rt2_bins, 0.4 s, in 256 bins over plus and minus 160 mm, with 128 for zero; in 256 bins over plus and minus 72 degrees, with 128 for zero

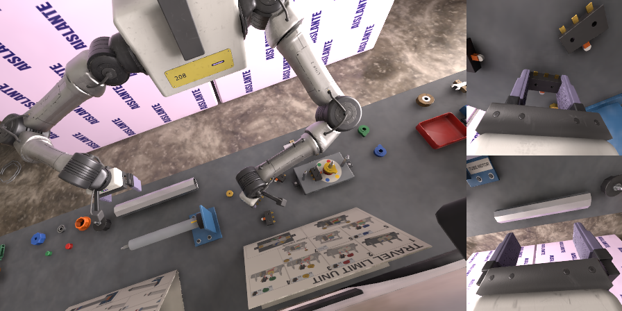R 315 -371 223, 0 0 -100, 0 -100 0, 94. L 427 31 32, 1 0 -100, 57 -82 0, 48. Base. Camera 659 24 851, -46 -3 -89, 28 94 -18

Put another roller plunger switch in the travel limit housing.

0 128 128 128 128 128 128 0 126 169 165 128 128 81 150 128 128 128
